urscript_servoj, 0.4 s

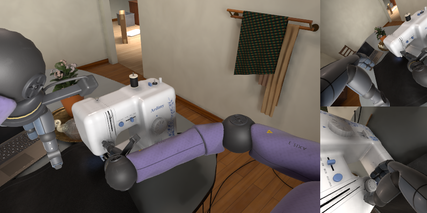R joints 100 1 -97 74 33 -86 -113, 711 -25 160, 100 -1 -1, -1 -41 -91, 41, tips 16 13 105, 26 69 106, 7 69 106. L joints 131 33 -78 96 83 -98 62, 559 146 385, 0 0 -100, -100 0 0, 83, tips 17 11 104, 26 -92 107, 7 -92 107. Torso joints 204. Camera 204 178 643, 66 -52 -54, -64 -77 -3
servoj([1.7475, 0.0227, -1.6869, 1.2840, 0.5687, -1.5018, -1.9778]) # right
rq_move(130) # right
set_thumb([0.016, 0.013, 0.105]) # right
set_index([0.026, 0.069, 0.106]) # right
set_middle([0.007, 0.069, 0.106]) # right
servoj([2.2836, 0.5748, -1.3606, 1.6744, 1.4464, -1.7057, 1.0775]) # left
rq_move(0) # left
set_thumb([0.017, 0.011, 0.104]) # left
set_index([0.026, -0.092, 0.107]) # left
set_middle([0.007, -0.092, 0.107]) # left
set_torso([0.204])

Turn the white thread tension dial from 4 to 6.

servoj([1.7509, 0.0525, -1.6881, 1.3918, 0.5618, -1.5680, -1.9353]) # right
rq_move(67) # right
set_thumb([0.017, -0.003, 0.105]) # right
set_index([0.026, 0.084, 0.106]) # right
set_middle([0.007, 0.083, 0.106]) # right
